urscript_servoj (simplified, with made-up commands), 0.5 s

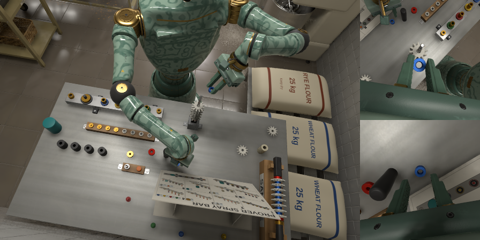R joints 96 19 -94 59 -123 100 -125, 632 -160 61, 0 -1 -100, 72 69 -1, 38. L joints 111 29 -70 105 -103 97 -30, 457 7 324, 8 -50 -86, -99 -14 -1, 21. Torso joints 255. Base. Camera 850 -275 1029, -38 17 -91, 27 96 6
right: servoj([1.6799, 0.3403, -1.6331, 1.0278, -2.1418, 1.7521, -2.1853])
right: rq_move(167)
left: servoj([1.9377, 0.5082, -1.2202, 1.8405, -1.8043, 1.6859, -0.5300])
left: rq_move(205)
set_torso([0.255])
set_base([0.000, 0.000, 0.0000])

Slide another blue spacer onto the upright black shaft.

left: servoj([1.9397, 0.4292, -1.2368, 1.7917, -1.8272, 1.6648, -0.4980])
left: rq_move(255)
set_base([0.000, 0.000, -0.0001])
